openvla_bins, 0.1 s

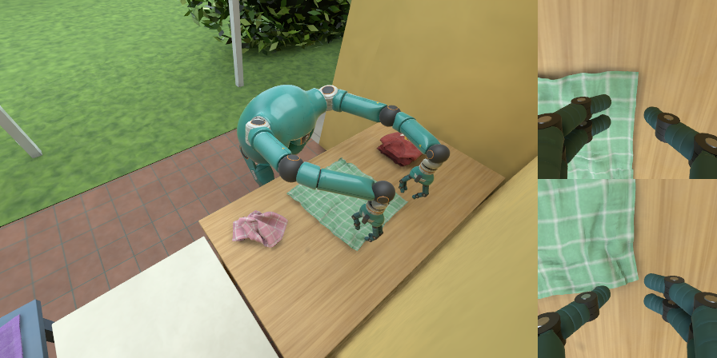R 362 201 964, 2 68 73, 62 56 -54, 33, tips 0 -26 145, 12 25 146, -12 24 147. L 622 59 1116, -3 65 76, 62 60 -50, 33, tips 0 26 145, 12 -24 147, -12 -24 147. Base. Camera 1763, 2 -65 -76

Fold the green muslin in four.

130 132 131 129 127 128 67 128 128 128 128 128 128 128 128 128 130 131 130 128 128 128 66 128 128 128 128 128 128 128 128 128 128 128 128
